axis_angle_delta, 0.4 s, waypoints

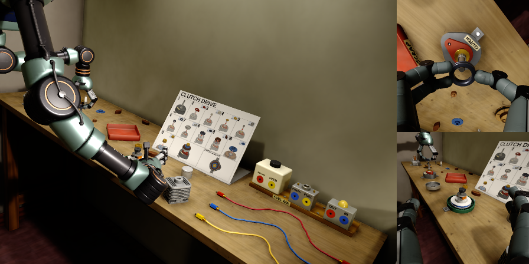R 407 -323 137, 49 87 -7, 87 -48 14, 126, tips 0 -75 146, 12 74 147, -12 74 147. L 454 236 111, 1 0 -100, -73 68 -1, 28, tips 0 24 129, 12 -21 131, -12 -21 130. Base. Camera -199 -1139 599, 68 66 -33, 73 -66 17

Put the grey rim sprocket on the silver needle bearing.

right position: 0.0 0.0 0.0; rotation: -0.73 0.68 -0.04 0.1
left position: 0.2 -0.1 -2.3; gripper: 1.3; thumb: 0.0 -0.4 -0.2; index: 0.0 0.5 -0.2; middle: 0.0 0.3 -0.1
base: 0.0 0.0 0.0
